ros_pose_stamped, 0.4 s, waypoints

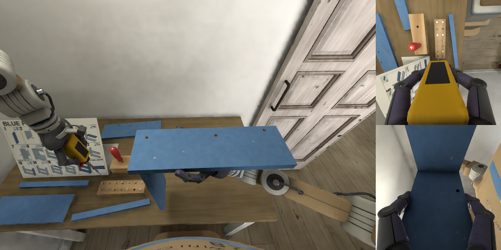R 295 11 441, 0 84 54, -100 -1 0, 103, tips 0 -62 146, 0 58 147. L 373 352 306, -1 -3 -100, -100 0 1, 35, tips 0 26 145, 0 -25 146. Base. Camera 99 4 754, 66 -3 -75, -4 -100 0
right_pose: {position: {x: 0.2949, y: 0.0115, z: 0.4409}, orientation: {x: -0.340, y: 0.341, z: 0.622, w: 0.617}}
right_gripper: {position: 0.1028}
right_thumb: {thumb_x: 0.0000, thumb_y: -0.0615, thumb_z: 0.1460}
right_index: {index_x: 0.0000, index_y: 0.0578, index_z: 0.1466}
left_pose: {position: {x: 0.3729, y: 0.3522, z: 0.3064}, orientation: {x: 0.708, y: -0.706, z: 0.008, w: 0.012}}
left_gripper: {position: 0.0345}
left_thumb: {thumb_x: 0.0000, thumb_y: 0.0259, thumb_z: 0.1451}
left_index: {index_x: 0.0000, index_y: -0.0253, index_z: 0.1458}
base: {forward: 0.0000, left: 0.0000, turn_left: 0.000}

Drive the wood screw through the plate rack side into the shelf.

right_pose: {position: {x: 0.2875, y: 0.0028, z: 0.4444}, orientation: {x: -0.340, y: 0.337, z: 0.623, w: 0.619}}
right_gripper: {position: 0.0877}
right_thumb: {thumb_x: 0.0000, thumb_y: -0.0153, thumb_z: 0.1418}
right_index: {index_x: 0.0000, index_y: -0.0082, index_z: 0.1299}
left_pose: {position: {x: 0.3663, y: 0.3439, z: 0.3123}, orientation: {x: 0.708, y: -0.706, z: 0.008, w: 0.008}}
left_gripper: {position: 0.0196}
left_thumb: {thumb_x: 0.0000, thumb_y: -0.0112, thumb_z: 0.1270}
left_index: {index_x: 0.0000, index_y: 0.0257, index_z: 0.1118}
base: {forward: -0.0362, left: -0.0413, turn_left: -0.008}
